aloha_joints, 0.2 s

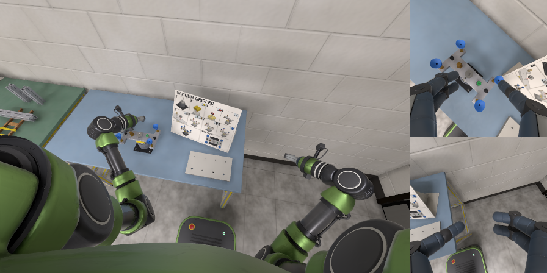R joints 35 -12 137 52 -102 75, 443 -329 332, 59 -13 -80, -20 -98 1, 44, tips 0 -31 129, 12 30 131, -12 30 131. L joints 40 3 111 48 -83 86, 528 461 272, 48 23 -84, 60 -79 13, 70, tips 0 44 146, 12 -43 146, -12 -43 147. Torso joints 828. Base. Camera 100 13 969, 51 9 -85, 18 -98 0
[0.690, 0.044, 1.945, 0.834, -1.453, 1.499, 0.55, 0.000, 0.044, 0.146, 0.012, -0.043, 0.146, -0.012, -0.043, 0.147, 0.609, -0.211, 2.390, 0.905, -1.777, 1.309, 0.35, 0.000, -0.031, 0.129, 0.012, 0.030, 0.131, -0.012, 0.030, 0.131, 0.828, 0.000, 0.000, 0.000]

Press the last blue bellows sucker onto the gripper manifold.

[0.669, -0.075, 2.151, 0.878, -1.604, 1.398, 0.55, 0.000, 0.044, 0.146, 0.012, -0.043, 0.146, -0.012, -0.042, 0.147, 0.608, -0.210, 2.389, 0.905, -1.777, 1.309, 0.35, 0.000, -0.031, 0.129, 0.012, 0.030, 0.131, -0.012, 0.030, 0.131, 0.828, 0.000, 0.000, 0.000]
